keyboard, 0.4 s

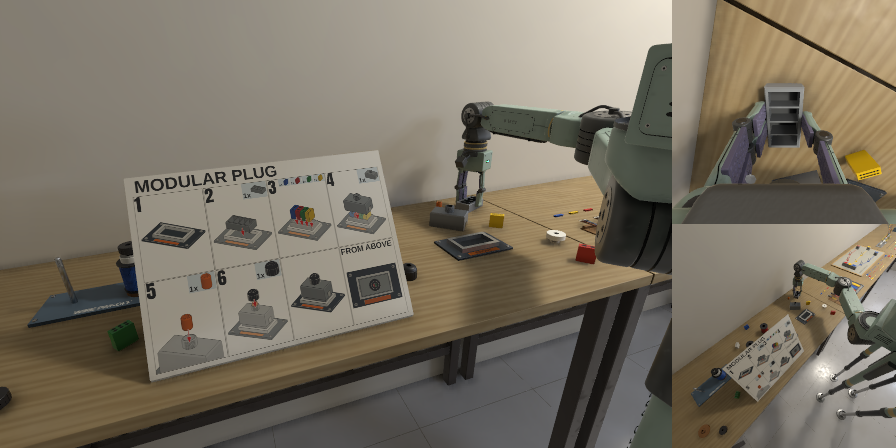R 392 358 1016, 0 100 0, 66 0 -75, 43. Base. Camera 390, -2 38 92, 100 5 0

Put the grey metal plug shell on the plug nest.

> a8 r58 s25 e5 x6
